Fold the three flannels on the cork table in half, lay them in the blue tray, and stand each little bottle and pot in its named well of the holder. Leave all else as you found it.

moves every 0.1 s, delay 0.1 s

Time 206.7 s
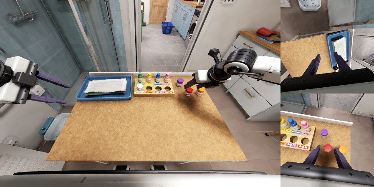C550 R577597345499588547600500501062e630531260 L419578315522589540500460591060e362532228 E500550

R531502500
R528502501
R524501501
R516501501
R509501500
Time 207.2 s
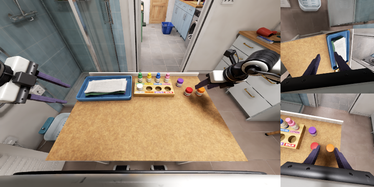C550 R593598345499588547600500501062e634532251 L419578315522589540500459591060e362531228 E500550

R504500500
hold
R500500500
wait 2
R500502501
R500505503500500500497
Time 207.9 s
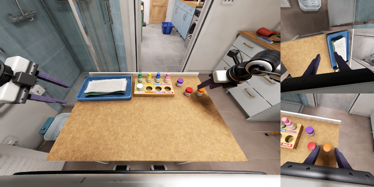C550 R595598345499588547600500501062e634532249 L419578315521589540500460591060e362532228 E500550

R500510505
R499514506
R499516505
R500516503501500500497
R500512502
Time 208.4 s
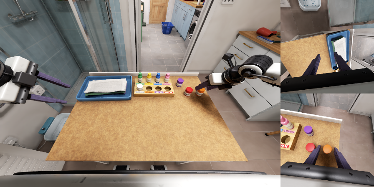C550 R595604348499589546600500501059e633533252 L419578315521589540500460591060e362531228 E500550

R500508501500500500497
hold
R500500500500500500497
hold
R500500500
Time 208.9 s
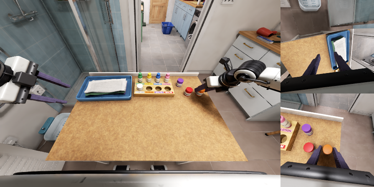C550 R595608348499588547600500501050e633534253 L419578315521589540500460591060e362531228 E500550

R500500500500500500497
hold
R500500500500500500497
hold
R500500500500500500497
